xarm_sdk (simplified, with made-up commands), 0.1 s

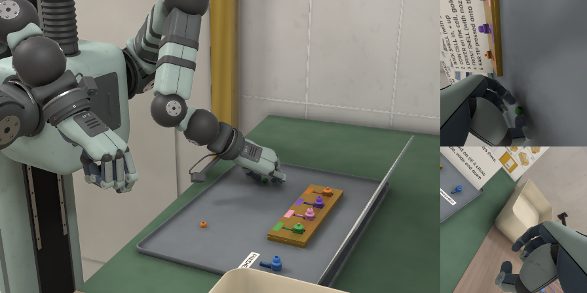R 455 -308 175, 1 1 -100, 100 0 1, 10, tips 14 23 90, 14 56 92, 6 36 62, -8 34 55. L 444 161 9, -11 66 -74, -99 -16 0, 11, tips 14 -23 90, 15 -57 92, 5 -36 62, -8 -34 55. Base. Camera 1019 -879 549, -52 78 -36, 84 55 -1
right.set_servo_cartesian([455.0, -307.7, 174.7, 179.5, -0.5, 90.0])
right.set_gripper_position(108)
right.move_thumb(14.4, 23.1, 90.4)
right.move_index(14.4, 55.6, 91.5)
right.move_middle(5.7, 36.3, 62.0)
right.move_ring(-8.4, 33.8, 55.5)
left.set_servo_cartesian([444.4, 160.7, 9.3, -179.7, 41.9, -80.5])
left.set_gripper_position(119)
left.move_thumb(14.0, -22.6, 90.2)
left.move_index(14.5, -56.7, 91.8)
left.move_middle(5.5, -36.3, 62.4)
left.move_ring(-8.5, -33.7, 55.1)
base.move(0.0, 0.0, 0.0)

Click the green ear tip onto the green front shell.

right.set_servo_cartesian([454.9, -307.9, 174.7, 179.5, -0.5, 90.0])
right.set_gripper_position(111)
right.move_thumb(14.5, 23.1, 90.4)
right.move_index(14.3, 55.6, 91.5)
right.move_middle(5.7, 36.4, 61.4)
right.move_ring(-8.4, 33.8, 55.1)
left.set_servo_cartesian([444.2, 163.0, 7.6, -179.7, 41.9, -80.5])
left.set_gripper_position(121)
left.move_thumb(14.2, -22.7, 90.2)
left.move_index(14.4, -55.9, 91.1)
left.move_middle(5.5, -36.3, 62.5)
left.move_ring(-8.5, -33.8, 54.6)
base.move(-0.1, 0.0, 0.0)
